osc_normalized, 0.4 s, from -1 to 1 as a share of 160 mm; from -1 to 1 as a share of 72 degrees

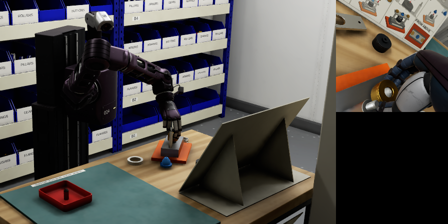R 476 -180 74, 1 0 -100, 73 -69 1, 29, tips 12 17 104, 20 58 106, 5 58 105, -9 33 49, -18 33 44. Base. Camera 1176 -1876 759, -37 87 -31, 91 40 4

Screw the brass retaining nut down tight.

[0.001, 0.000, 0.003, 0.002, 0.000, 0.086, 0.06, -0.006, -0.131, 0.019, 0.011, 0.089, 0.014, 0.001, 0.077, 0.013, 0.002, 0.000, 0.006, -0.003, -0.004, 0.001, 0.000, 0.000, 0.000]
